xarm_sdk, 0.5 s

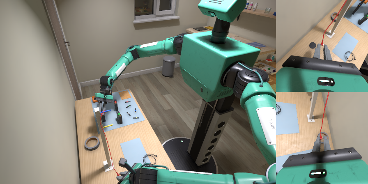R 682 -166 1017, 39 57 -72, 89 -4 45, 12. L 671 266 1022, 39 -56 -73, -85 -52 -5, 12. Camera 707 601 1734, -27 -75 -60, -94 35 -1
right.set_servo_cartesian([682.2, -166.4, 1017.2, 147.9, -31.8, 105.6])
right.set_gripper_position(91)
left.set_servo_cartesian([670.5, 266.0, 1021.6, -176.1, -43.0, -61.1])
left.set_gripper_position(91)

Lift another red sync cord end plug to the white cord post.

right.set_servo_cartesian([682.1, -76.0, 954.1, 144.2, -39.5, 109.5])
right.set_gripper_position(0)
left.set_servo_cartesian([671.1, 182.6, 961.7, -181.6, -50.6, -58.9])
left.set_gripper_position(0)
